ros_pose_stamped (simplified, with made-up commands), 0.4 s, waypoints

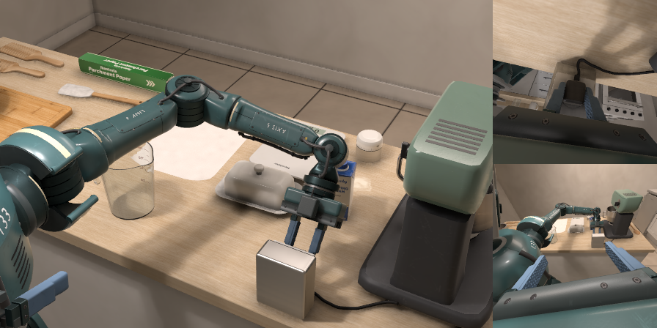R 294 -59 410, -10 94 -33, 98 15 13, 110. L 420 439 76, 2 -67 -74, 100 2 0, 35. Camera 808 -402 967, -41 70 -59, 87 50 -2
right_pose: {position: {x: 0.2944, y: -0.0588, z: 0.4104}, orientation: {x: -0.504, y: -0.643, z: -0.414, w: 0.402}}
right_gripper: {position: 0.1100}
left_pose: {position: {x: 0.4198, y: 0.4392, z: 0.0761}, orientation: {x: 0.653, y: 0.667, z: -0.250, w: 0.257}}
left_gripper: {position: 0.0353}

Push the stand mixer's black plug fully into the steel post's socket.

right_pose: {position: {x: 0.2954, y: -0.0617, z: 0.4103}, orientation: {x: -0.503, y: -0.642, z: -0.415, w: 0.403}}
left_pose: {position: {x: 0.4196, y: 0.4179, z: 0.0689}, orientation: {x: 0.653, y: 0.659, z: -0.265, w: 0.262}}
left_gripper: {position: 0.0000}
